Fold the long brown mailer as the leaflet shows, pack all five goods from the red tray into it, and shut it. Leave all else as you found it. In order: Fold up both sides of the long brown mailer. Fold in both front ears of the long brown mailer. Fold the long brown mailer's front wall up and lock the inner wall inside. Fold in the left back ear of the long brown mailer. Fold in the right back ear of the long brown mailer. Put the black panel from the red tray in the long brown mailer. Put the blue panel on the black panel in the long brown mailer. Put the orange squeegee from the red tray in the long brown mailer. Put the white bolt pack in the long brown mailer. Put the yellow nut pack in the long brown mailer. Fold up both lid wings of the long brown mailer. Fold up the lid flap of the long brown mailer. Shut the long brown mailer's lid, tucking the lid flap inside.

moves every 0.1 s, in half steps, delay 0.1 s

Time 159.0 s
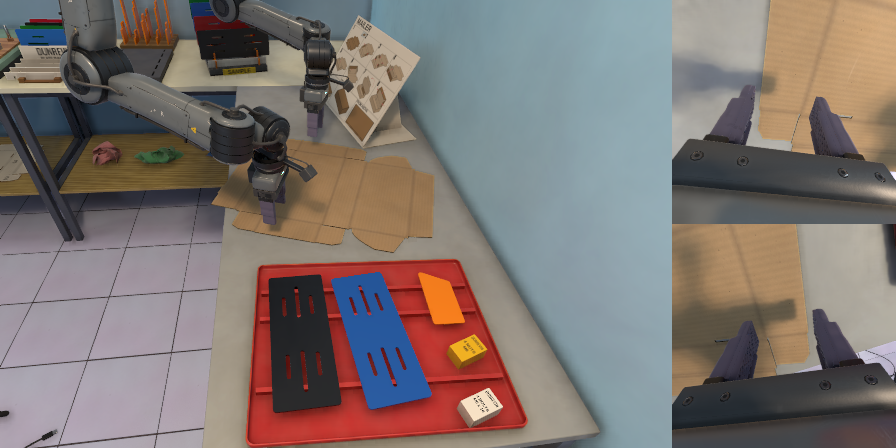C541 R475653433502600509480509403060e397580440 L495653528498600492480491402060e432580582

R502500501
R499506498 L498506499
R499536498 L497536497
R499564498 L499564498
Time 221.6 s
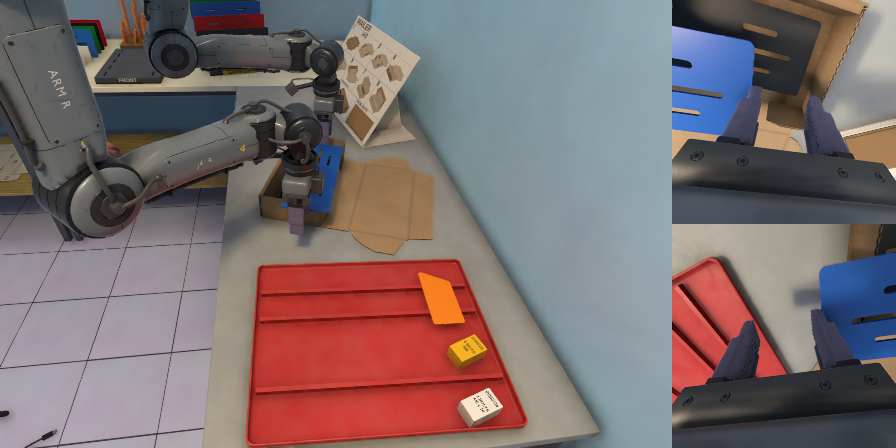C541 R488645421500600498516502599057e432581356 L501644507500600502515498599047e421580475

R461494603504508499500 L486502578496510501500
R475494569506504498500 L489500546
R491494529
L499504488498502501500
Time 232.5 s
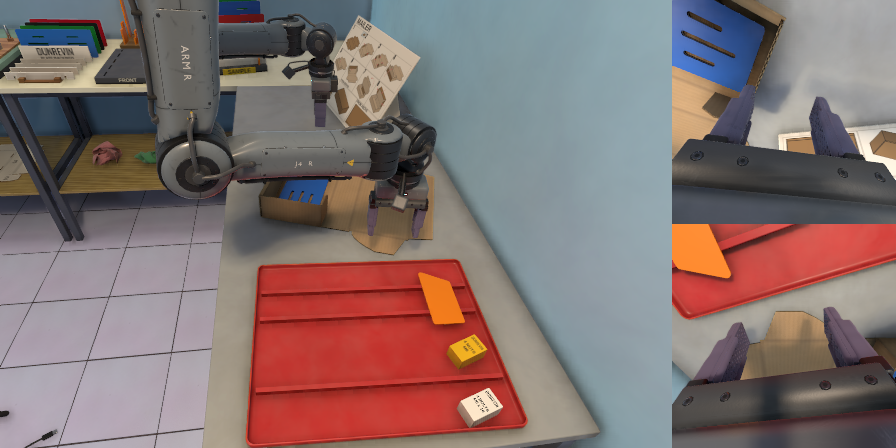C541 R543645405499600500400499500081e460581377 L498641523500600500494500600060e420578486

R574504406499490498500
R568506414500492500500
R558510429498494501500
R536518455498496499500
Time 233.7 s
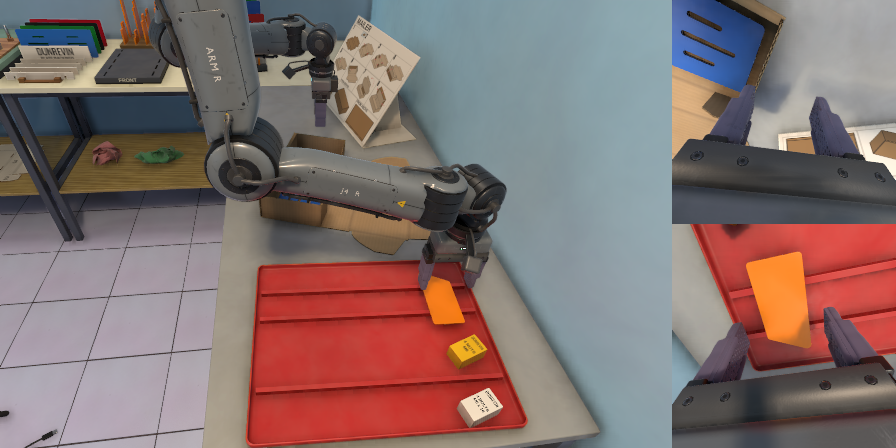C541 R562655382500600500400500492081e476580374 L498641523500600500494500600060e420578486

R499544498
R500524500
hold
hold
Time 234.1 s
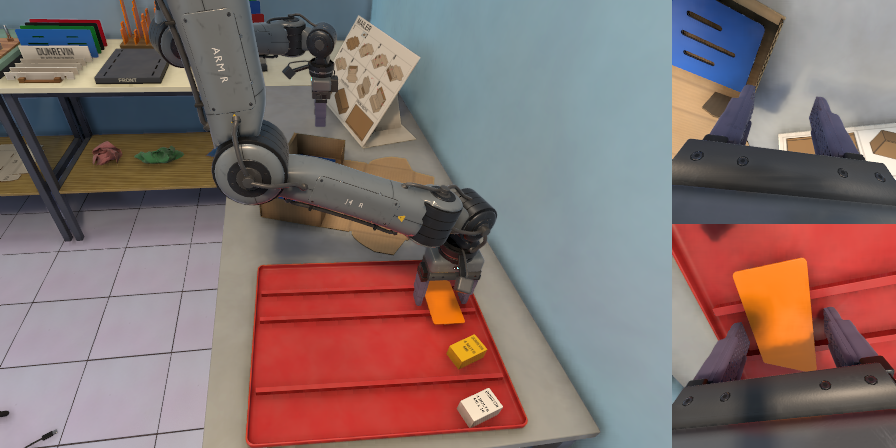C541 R562663381500600499400500492081e478580372 L498641523500600500494500600060e420578486

R500500500500500500496
hold
hold
R500498500
R500498500500500500496
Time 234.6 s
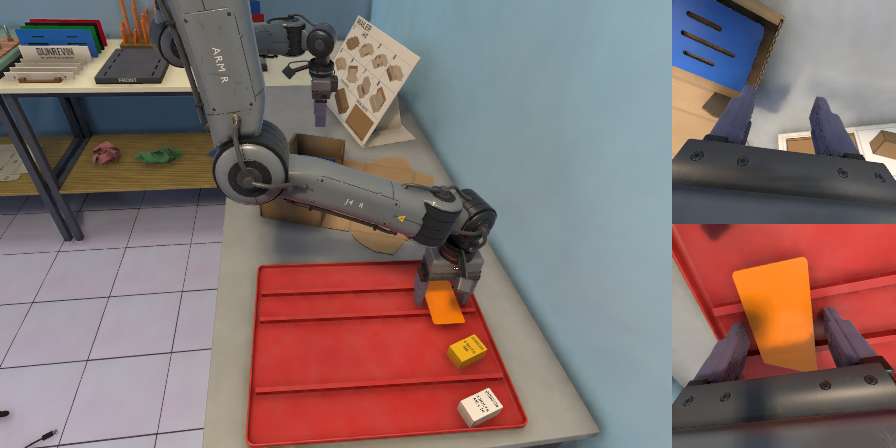C541 R562663381500600499400500492077e477580372 L498641523500600500494500600060e420578486

hold
R500500500500500500496
hold
R500500500500500500496
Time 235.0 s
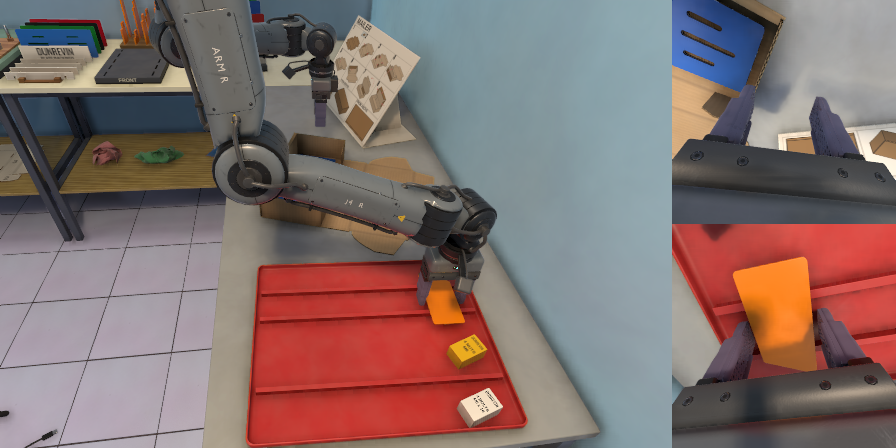C541 R562663381500600499400500492069e477580372 L498641523500600500494500600060e420578486

hold
R500500500500500500496
hold
R500500500500500500496
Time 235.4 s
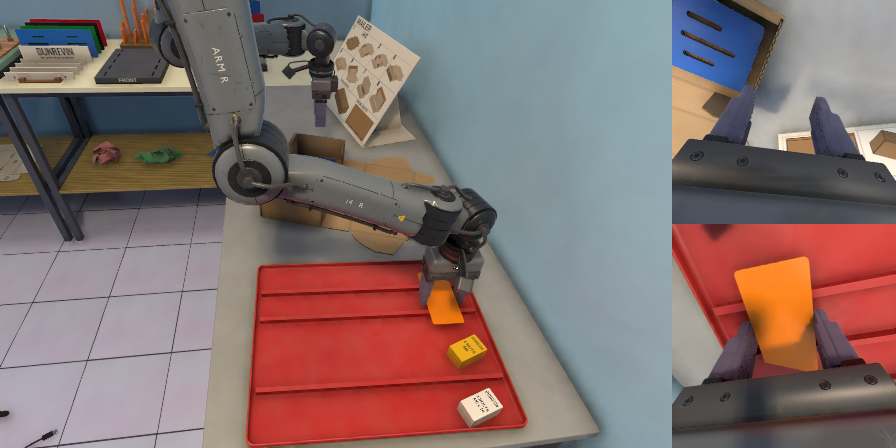C541 R562663381500600499400500492061e477580372 L498641523500600500494500600060e420578486

hold
R500494500
R500458500
R499422502
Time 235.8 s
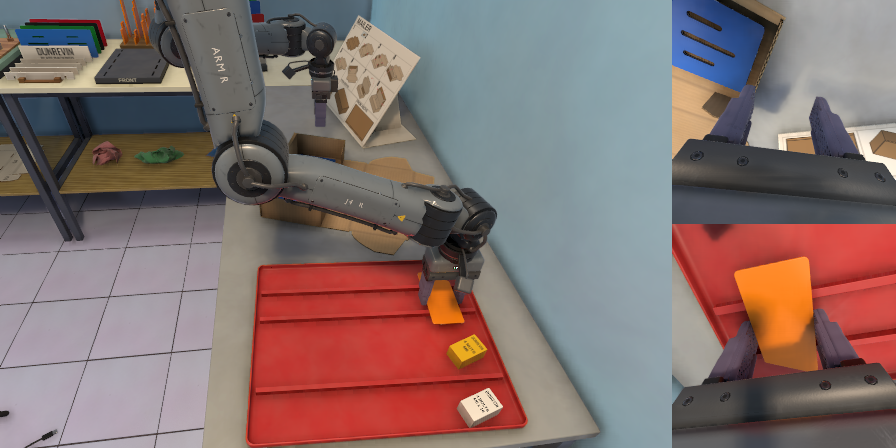C541 R562661381500600499400500492061e476580373 L498641523500600500494500600060e420578486

R492414508
R485424521501502502500
R468452542501504502500
R452478562500506500500
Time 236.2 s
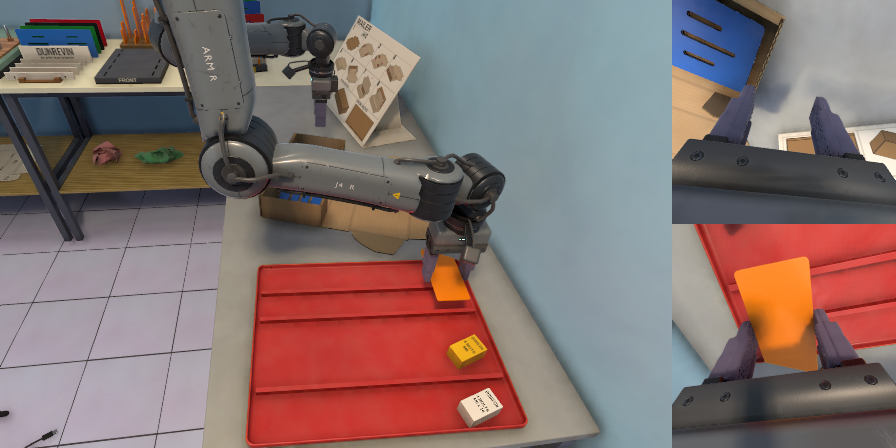C541 R560644385500600500400500493061e470581378 L498641523500600500494500600060e420578486

R439494574500508500500
R436498579500508500500
R437500581501508502500
R438500578501508502500
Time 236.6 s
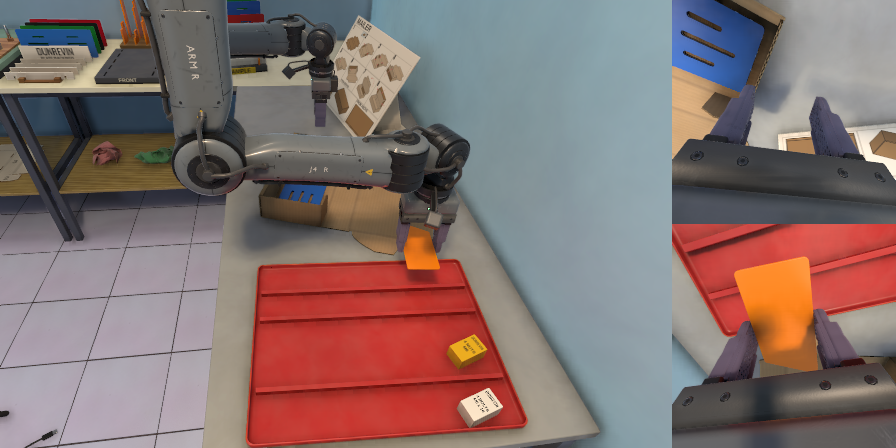C541 R546642401500600499400500499061e459580376 L498641523500600500494500600060e420578486

R439500580502508499500
R437502581502508499500
R435502581500508500500
R436500579500508500500
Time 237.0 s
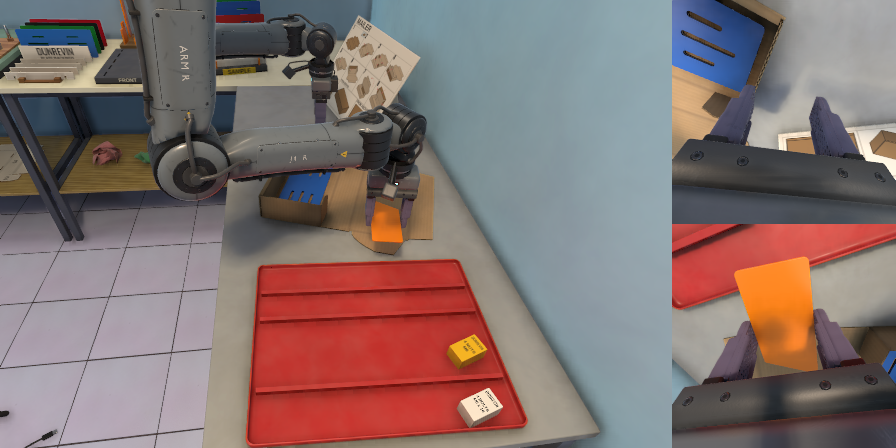C541 R534642417500600500400500504061e455580372 L498641523500600500494500600060e420578486

R438498578501508502500
R439500580502508501500
R439500580502508499500
R437500581500508500500
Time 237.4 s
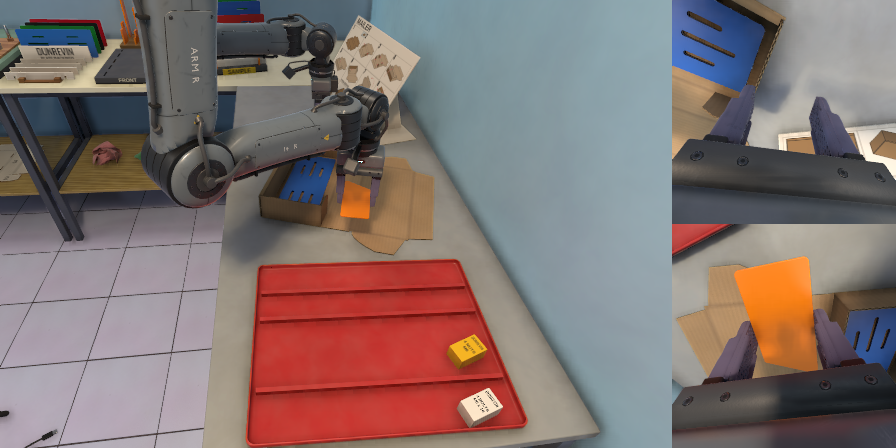C541 R517642436500600500401500512061e459580368 L498641523500600500494500600060e420578486

R439500580500506500500
R437500581501506502500
R437500581501508502500
R441500574500508500500
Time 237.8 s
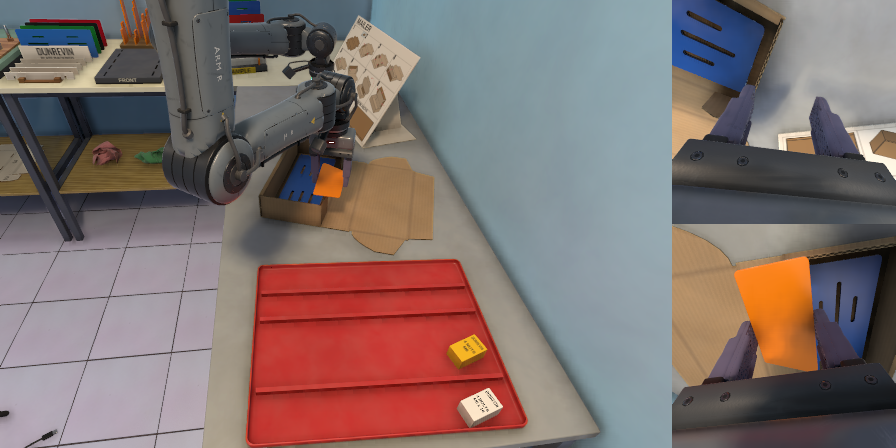C541 R503642454500600499402500517061e465581374 L498641523500600500494500600060e420578486

R464498545
hold
R500500500
hold
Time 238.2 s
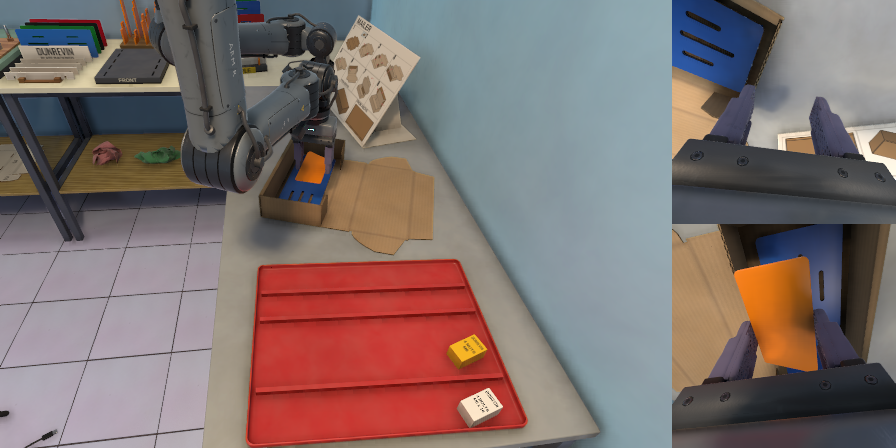C541 R496642462500600499402500520061e467581377 L498641523500600500494500600060e420578486

R500506500
R499536498
R499568498
R500576500
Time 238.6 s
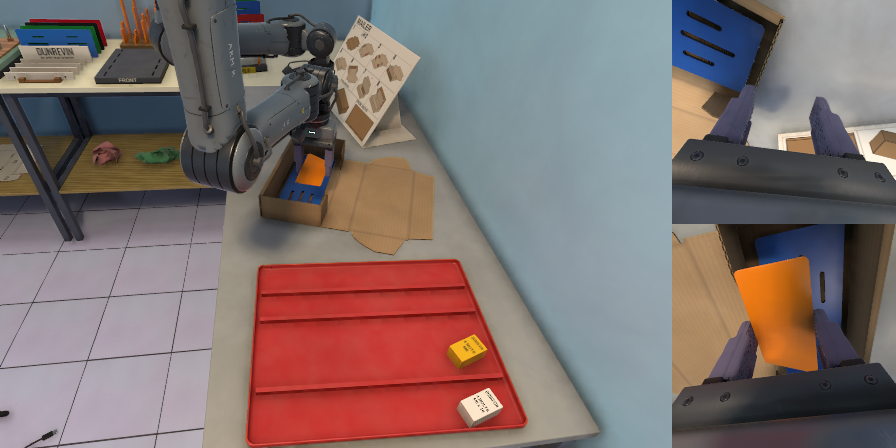C541 R496648462500600499402500520061e467581378 L498641523500600500494500600060e420578486

R500572500
R501556498
R502538499502500499513
R500520500
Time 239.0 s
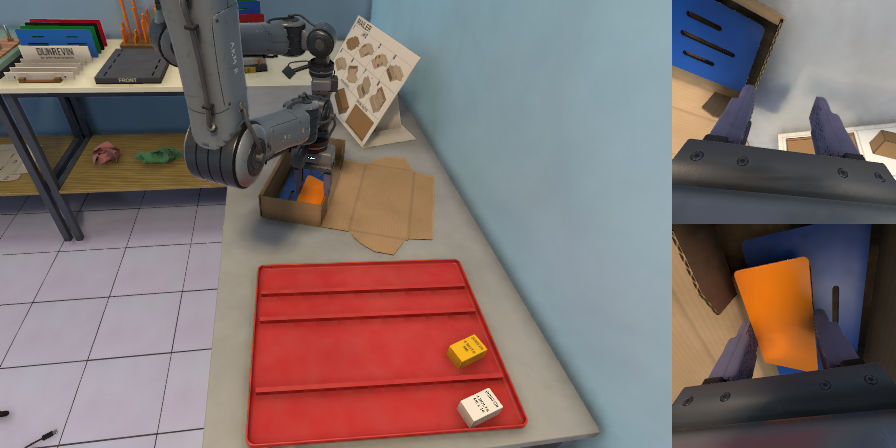C541 R496662462500600499402500520061e467581381 L498641523500600500494500600060e420578486

hold
hold
hold
hold
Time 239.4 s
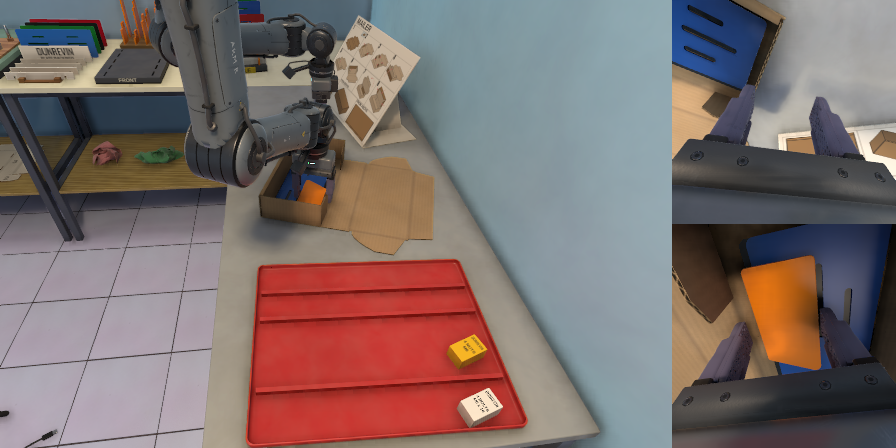C541 R496664462500600500402500520074e467581381 L498641523500600500494500600060e420578486

R499494498
R500458500
R502422499500502500496
R506414490
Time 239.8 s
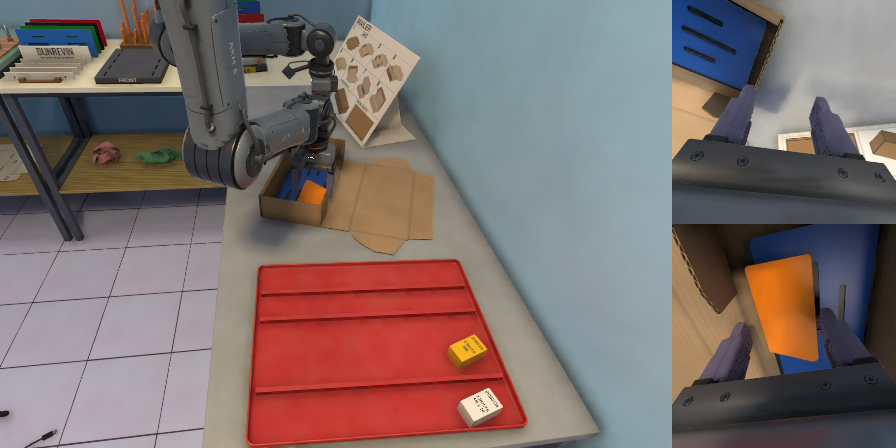C541 R496655462500600500402500520074e466581378 L498641523500600500494500600060e420578486

R512426474498504501500
R526456443498512501500
R542484416500518500496
R548498400500520500500
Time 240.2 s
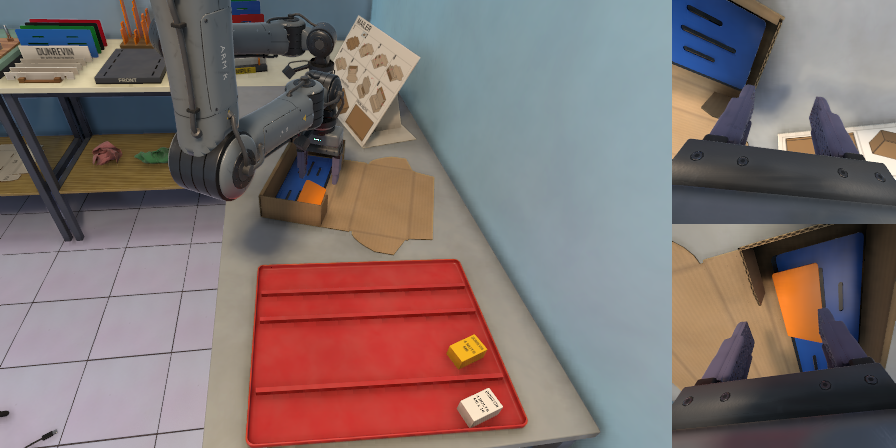C541 R502644451500600500404500528066e462580370 L498641523500600500494500600060e420578486

R550500398498520501496
R550500400498520501500
R553500401499520498496
R551500402499520498500
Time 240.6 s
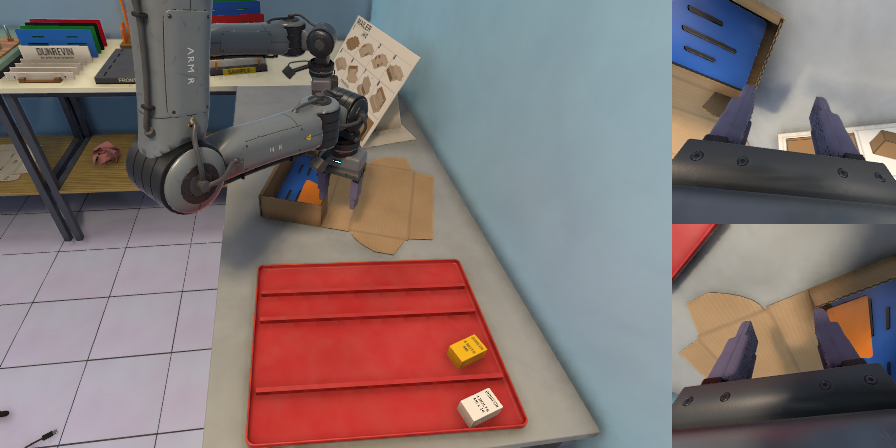C541 R512644431499600500409499541058e454579364 L498641523500600500494500600060e420578486

R551502402500520500496
R551502402500520500500
R550500400498520499496
R550500400498520499500
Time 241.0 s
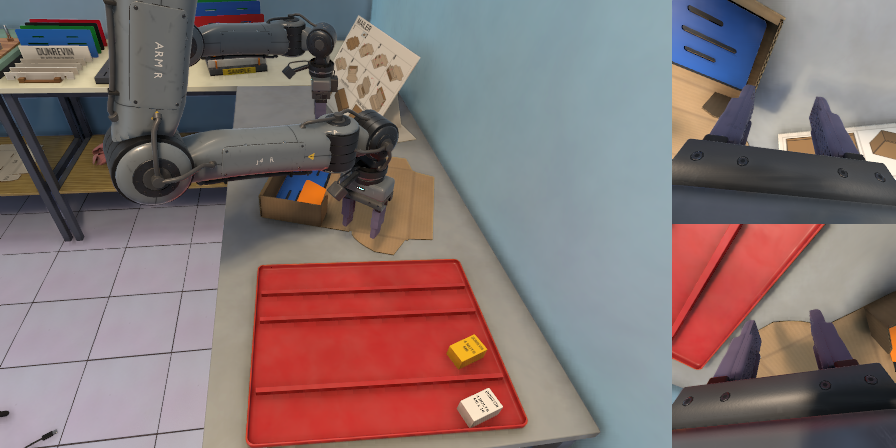C541 R525644406500600500417500556050e444577368 L498641523500600500494500600060e420578486

R553500401500520500500
R553500401500520500500
R551500402498520501500
R553500401498520499500
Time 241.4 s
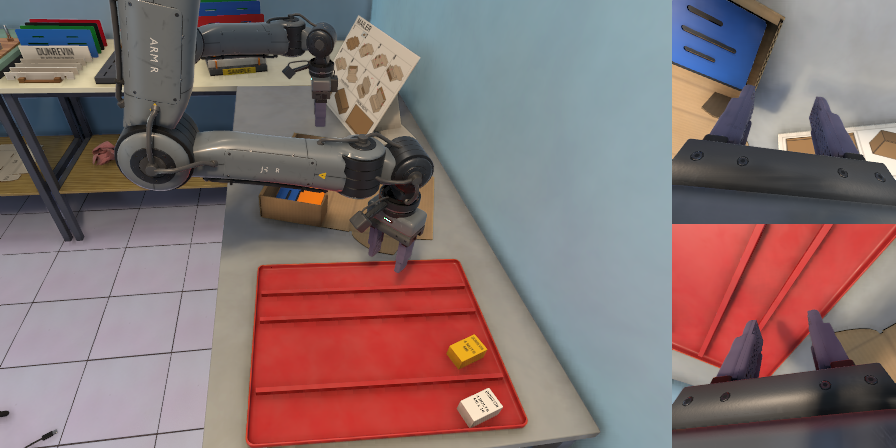C541 R537644384499600500427499569050e448579377 L498641523500600500494500600060e420578486

R553500401499518498500
R551500402500518500500
R553500401498520501500
R553500401498520501500
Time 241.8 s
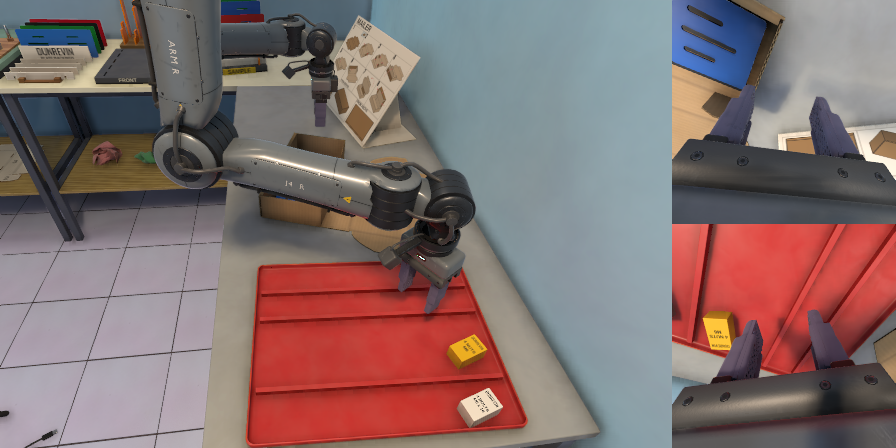C541 R549645362500600500438500579050e461581380 L498641523500600500494500600060e420578486

R552498399499520498500
R551498402499520498500
R551500402498520501500
R549500404498520501500
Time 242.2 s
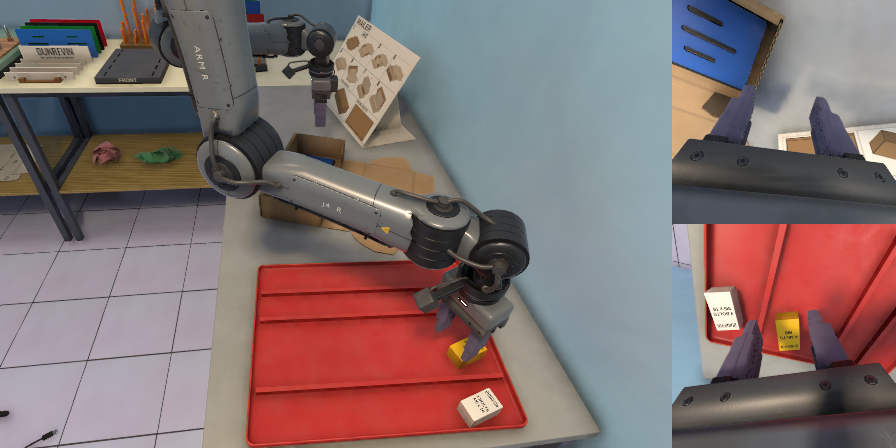C541 R559645343500600500449500586050e473581376 L498641523500600500494500600060e420578486

R543502414499518498500
R528510443499512498500
R512516474
R502512493498502501500
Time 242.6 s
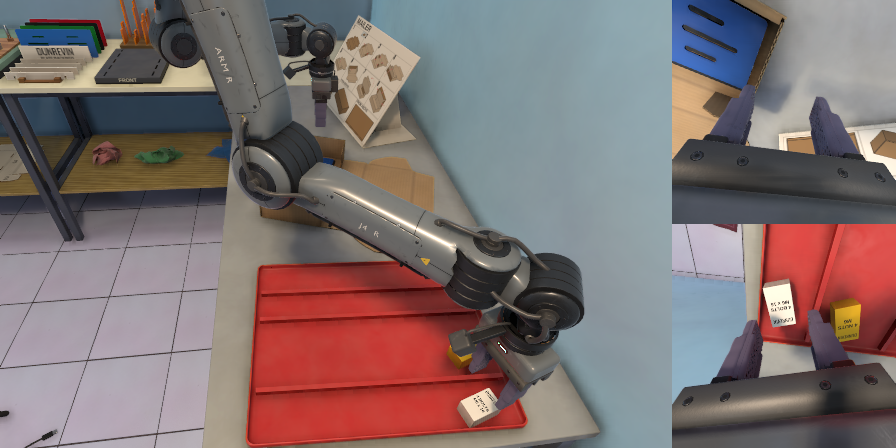C541 R567647326500600500459500591050e487577367 L498641523500600500494500600060e420578486

hold
hold
hold
R500532500
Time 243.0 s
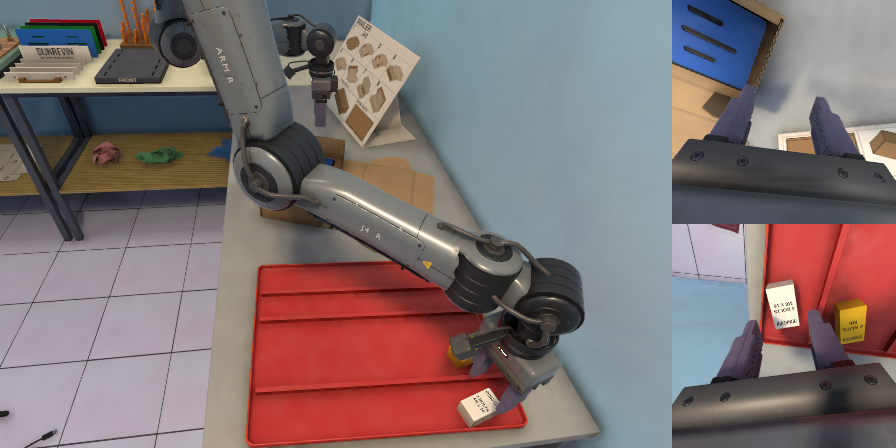C541 R567647326500600500460500592050e487577366 L498641523500600500494500600060e420578486

R500562500500498500500e516496498
R500554500
R502536501
R499528498
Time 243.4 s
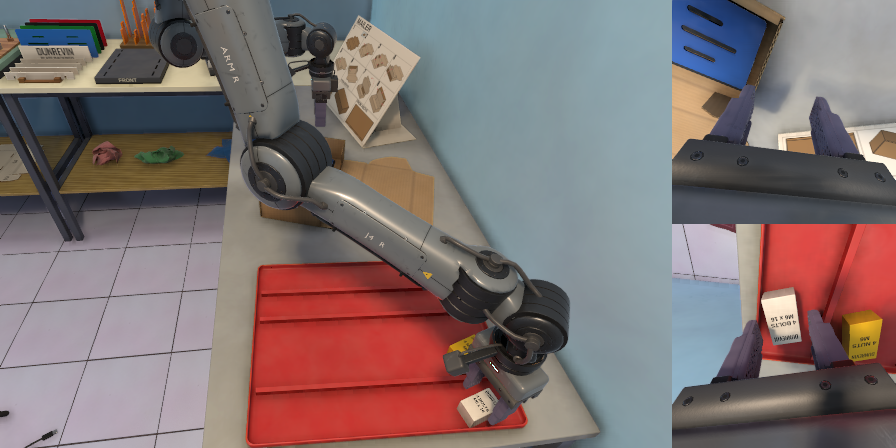C541 R567658326500600500459500591050e490576366 L498641523500600500494500600060e420578486

R500522500500500500497
R501512502
hold
hold
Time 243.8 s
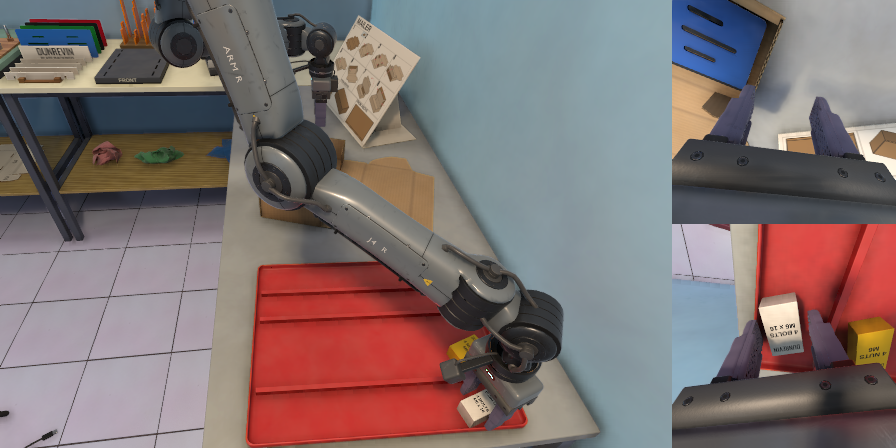C541 R567661326500600500459500591050e491576365 L498641523500600500494500600060e420578486

hold
R500500500500500500497
hold
R500500500500500500497
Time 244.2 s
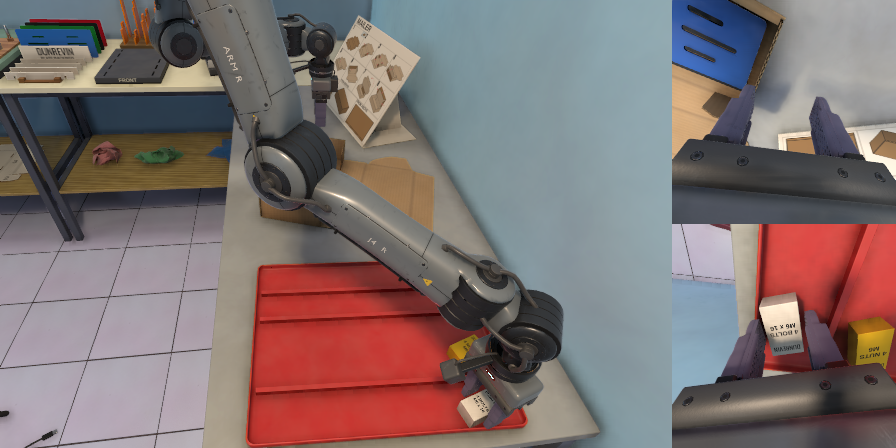C541 R567661326500600500459500591044e491576365 L498641523500600500494500600060e420578486

hold
R500500500500500500497
hold
R500500500500500500497
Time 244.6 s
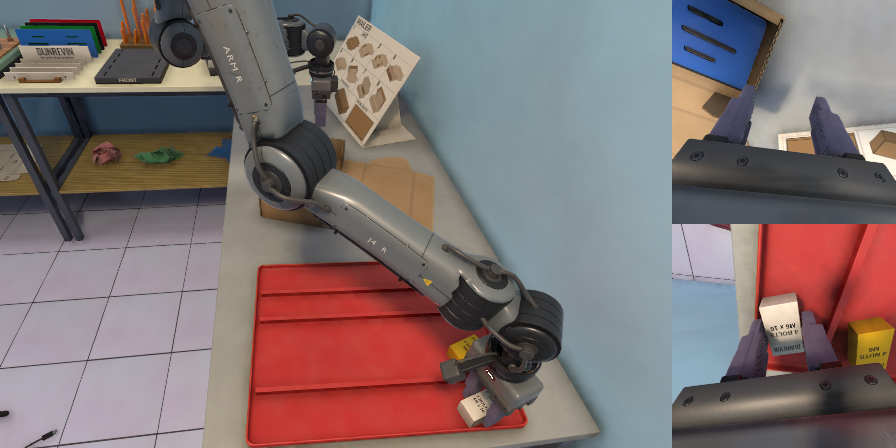C541 R567661326500600500459500591038e491576365 L498641523500600500494500600060e420578486

hold
R500500500500500500497
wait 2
R500494500
R500458500
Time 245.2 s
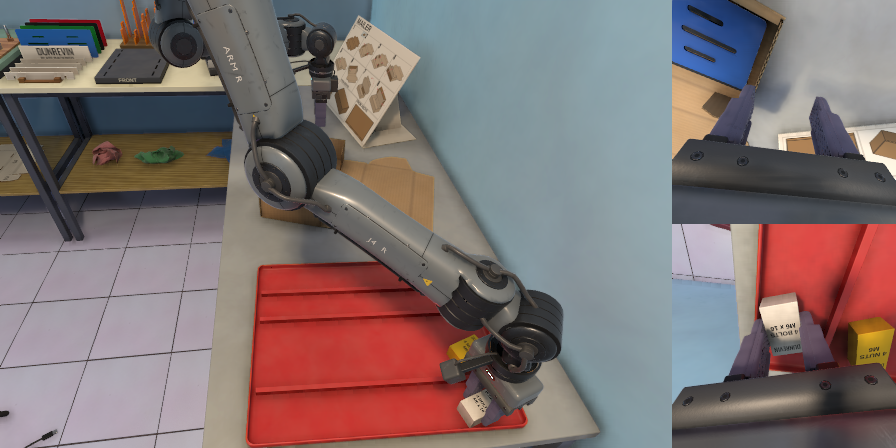C541 R567661326500600500459500591034e491576365 L498641523500600500494500600060e420578486

R499422502
R491418513500498500500
R480432528500494500500
R463460555501488502500
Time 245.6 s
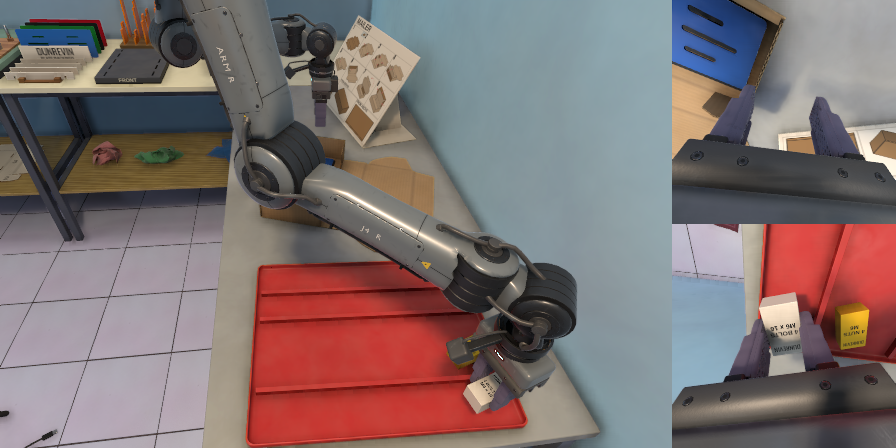C541 R566646328500600499458501591034e484578369 L498641523500600500494500600060e420578486

R448484578501484502500
R439496591500482500500
R436500594500480500500
R438502593502480501500
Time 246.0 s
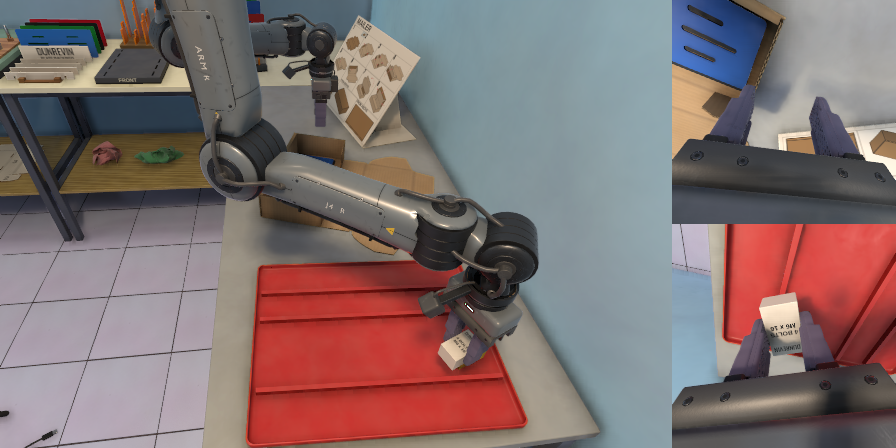C541 R554642346500600499447501585034e467581378 L498641523500600500494500600060e420578486

R438502593502480501500
R438500593500480500500
R438502593500480500500
R440502593500480500500
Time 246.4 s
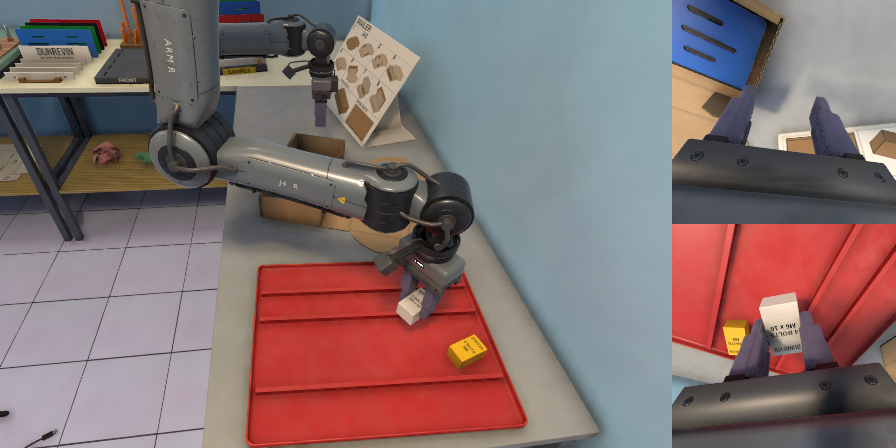C541 R542642364500600499436501577034e453580381 L498641523500600500494500600060e420578486

R440500593502480501500
R437500591502480501500
R440500593500480500500
R440500593500480500500
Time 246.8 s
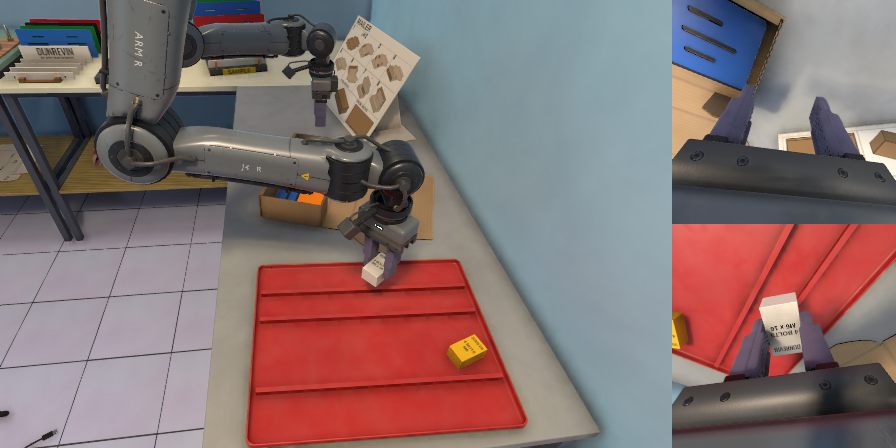C541 R526642387500600499423500564034e436575371 L498641523500600500494500600060e420578486

R442500592502480499500
R442500592502480499500
R440500593500480500500
R440502593501480502500
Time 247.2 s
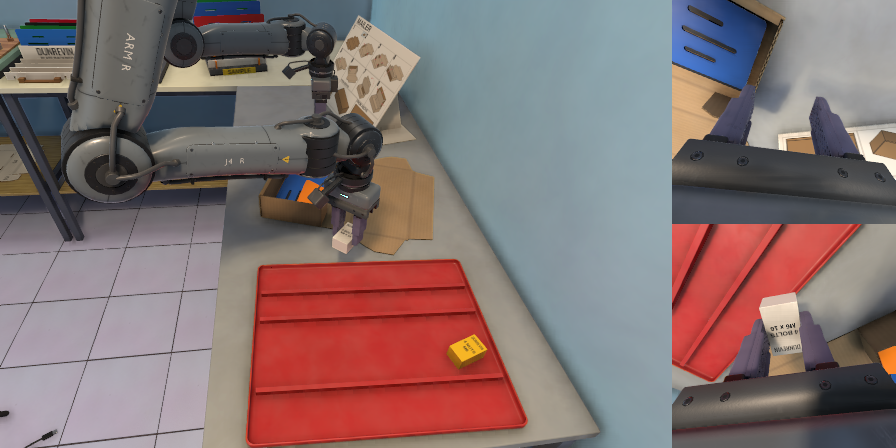C541 R513642405500600500415501553034e436573360 L498641523500600500494500600060e420578486

R442502592501480502500
R442500594500480500500
R442500592500480500500
R442502592500480500500
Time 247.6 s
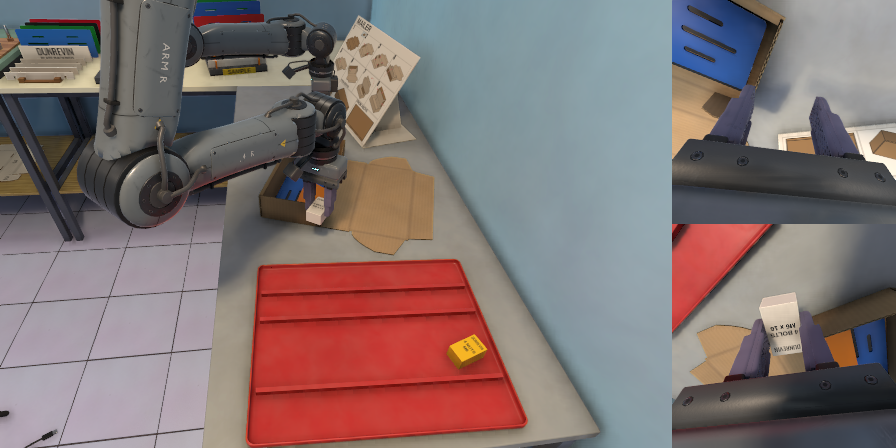C541 R497642428500600499407500538034e453575352 L498641523500600500494500600060e420578486

R442502594502480499500
R444500593502480501500
R448500586501482502500
R469500554500490500500
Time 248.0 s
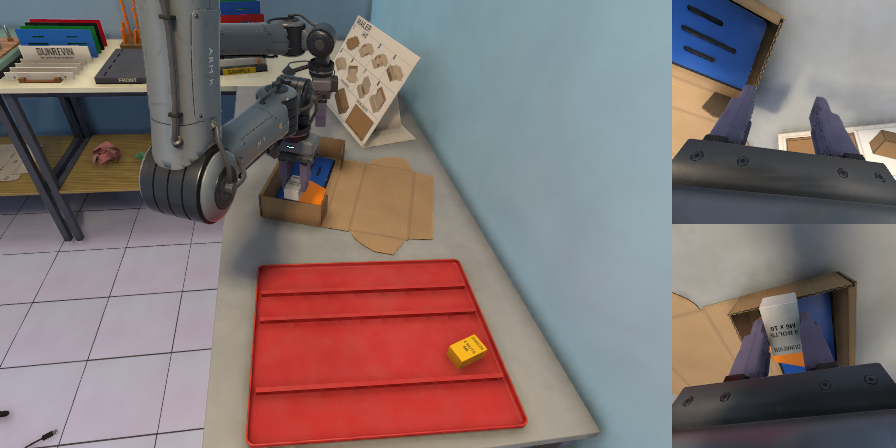C541 R483642448500600500403500523034e463579363 L498641523500600500494500600060e420578486

R492500517
hold
hold
hold
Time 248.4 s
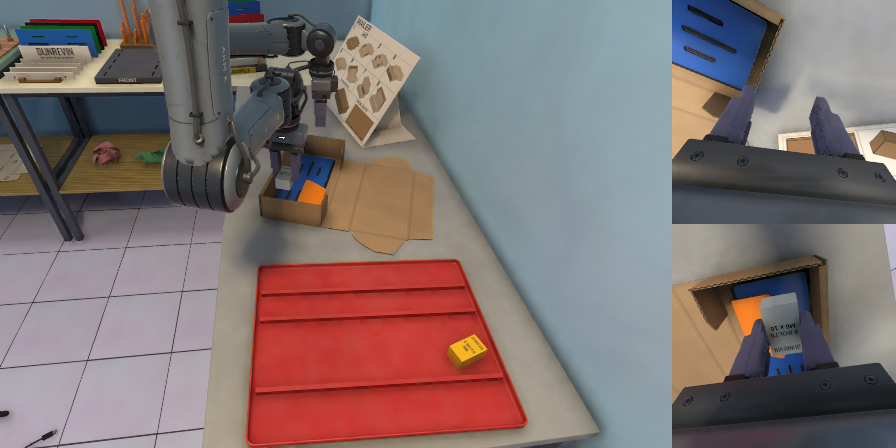C541 R480642453500600500402500520034e464580364 L498641523500600500494500600060e420578486

hold
R500536500
R501570502500498500500
R500570500
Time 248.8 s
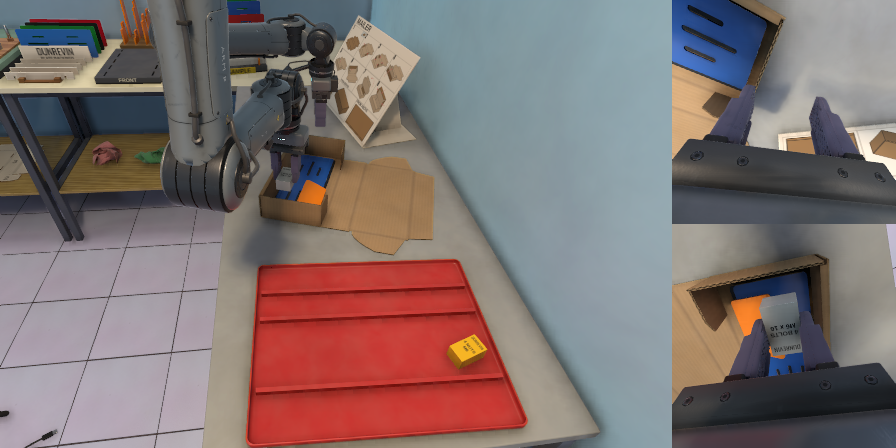C541 R480648453500600500402500520034e464580365 L498641523500600500494500600060e420578486

R500556500
R500540500
R500526500500500500513
R500512500
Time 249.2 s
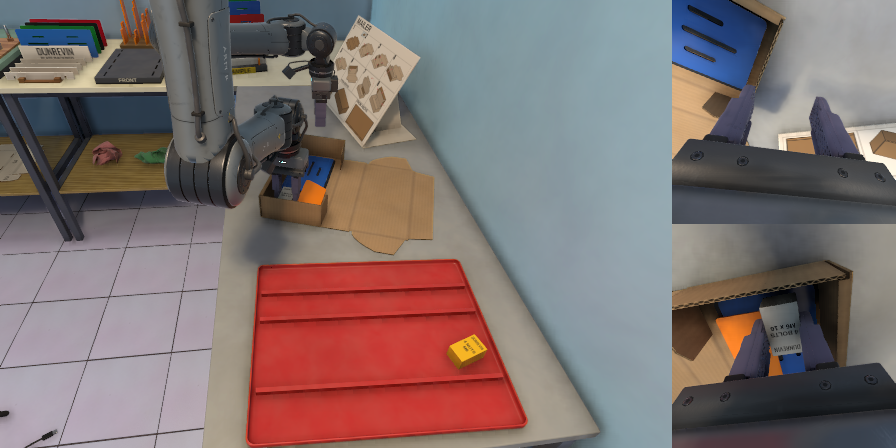C541 R480659453500600500402500520034e464580368 L498641523500600500494500600060e420578486

hold
hold
hold
hold
hold
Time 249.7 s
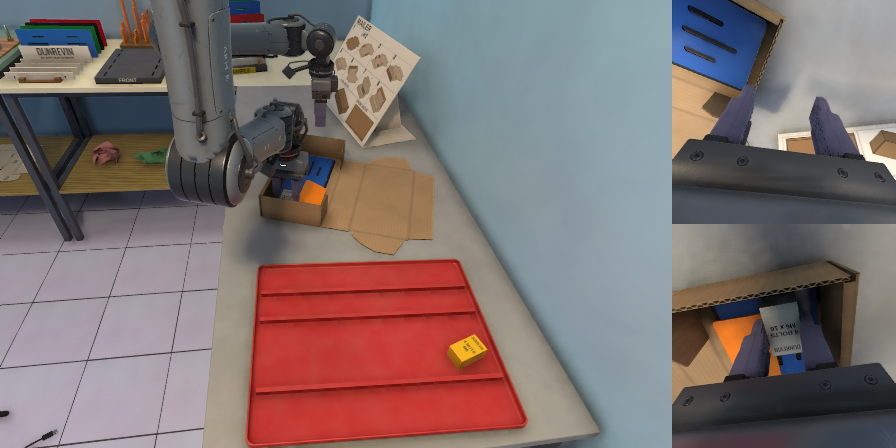C541 R480660453500600500402500520034e464580368 L498641523500600500494500600060e420578486

hold
R500494500
R500458500
R500426500
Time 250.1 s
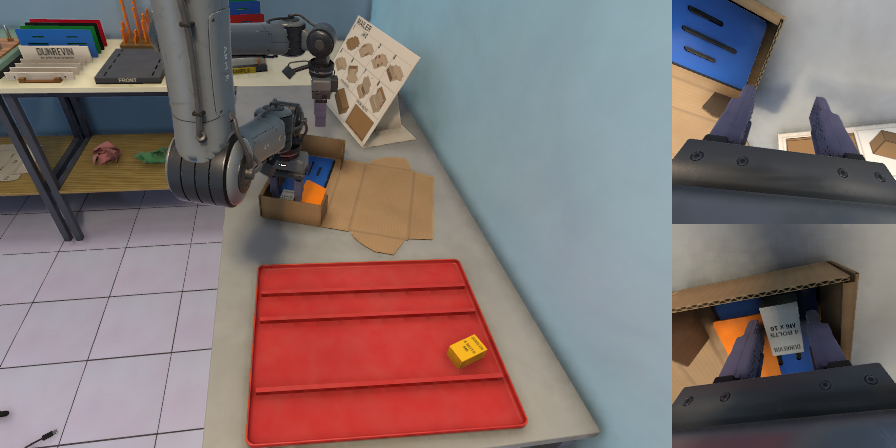C541 R480658453500600500402500520047e464580367 L498641523500600500494500600060e420578486

R502446499
R502482499
Re493500506
hold
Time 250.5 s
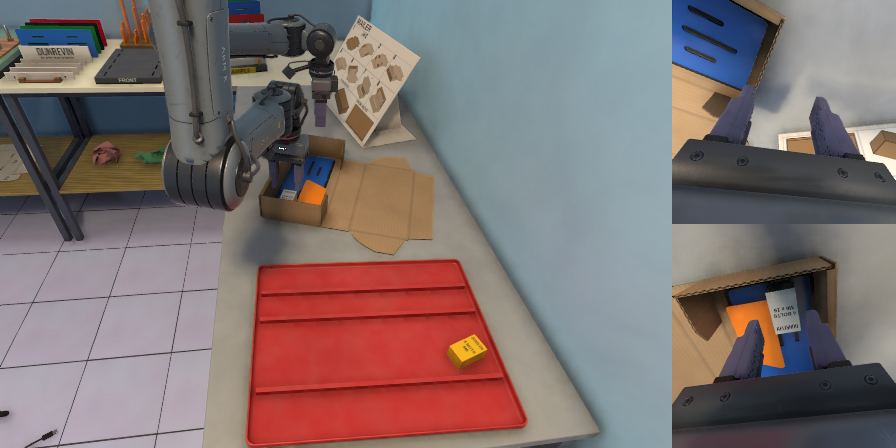C541 R481649453500600500402500520047e463580366 L498641523500600500494500600060e420578486

Re494502510
R504492493500502500503
R513474470500508500500
R526468441499514498500
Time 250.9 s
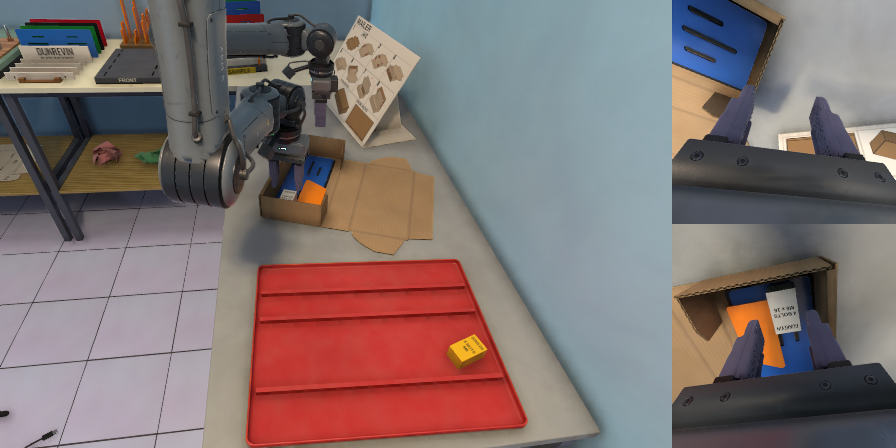C541 R481648453499600500402499520047e462580366 L498641523500600500494500600060e420578486

R538482417500518500500
R543496404500522500500
R544500399500524500500
R546500399500524500500
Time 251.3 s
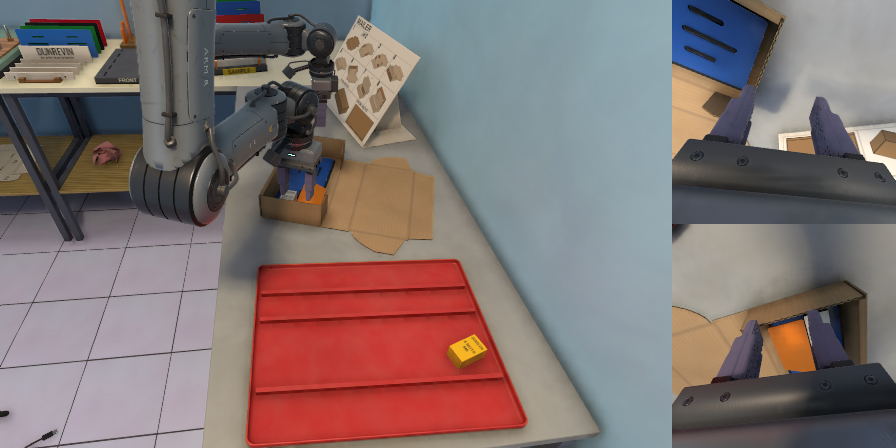C541 R490644433500600500406500535050e453575351 L498641523500600500494500600060e420578486

R546500399498522501500
R546500399499522498500
R548500398499524498500
R548502398498524499500
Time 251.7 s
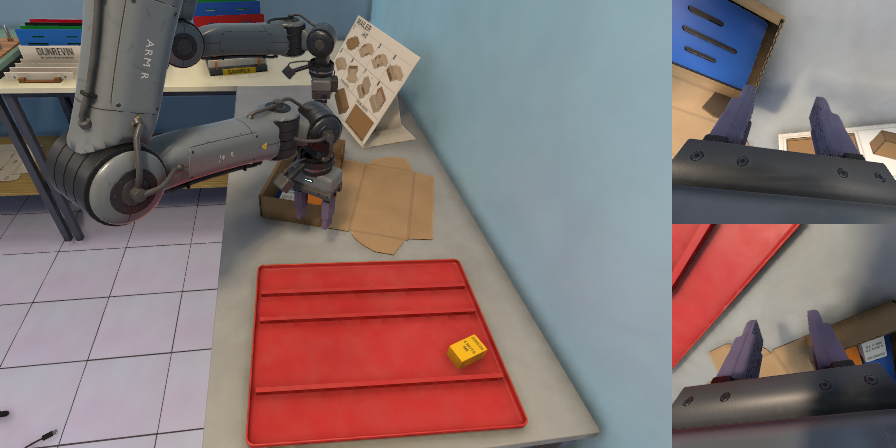C541 R501644410500600500414499551050e433570353 L498641523500600500494500600060e420578486

R548502400498524499500
R548502398500524500500
R545500397500524500500
R546500399500522500500
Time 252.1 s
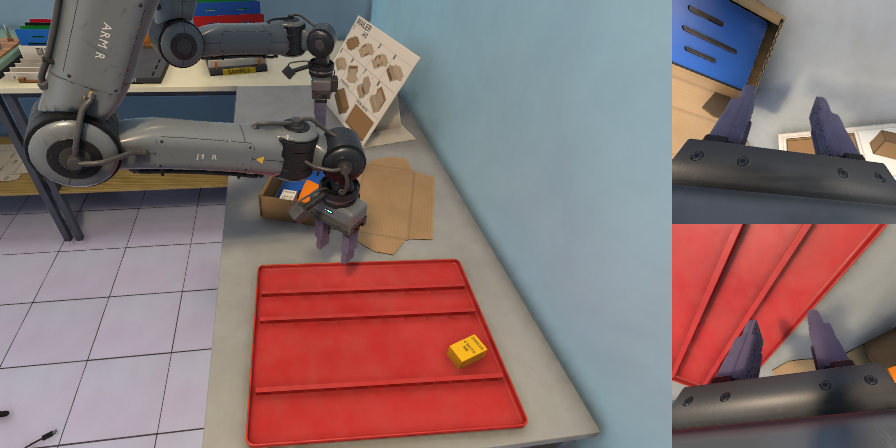C541 R511644387500600500425499566050e425570374 L498641523500600500494500600060e420578486

R548502398499522498500
R546502401498524501500
R547500403498524501500
R550500400499524498500
